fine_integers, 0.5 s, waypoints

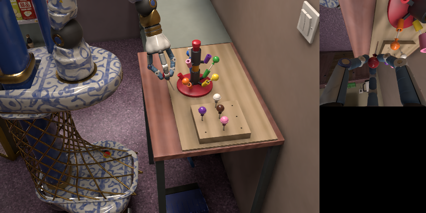R 405 -100 154, 23 -41 -88, 91 -24 35, 21, tips 0 -18 147, 18 10 146, -15 9 146. Base. Camera 390 -1074 916, -1 73 -69, 100 -2 -4
40528,-10045,15379,21531,15484,-769,2085,0,-1790,14655,1752,977,14648,-1490,881,14621,0,0,0

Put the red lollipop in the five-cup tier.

39723,-874,16016,23305,11216,1020,631,0,-935,14277,646,287,14148,-432,272,14128,6,-3,0
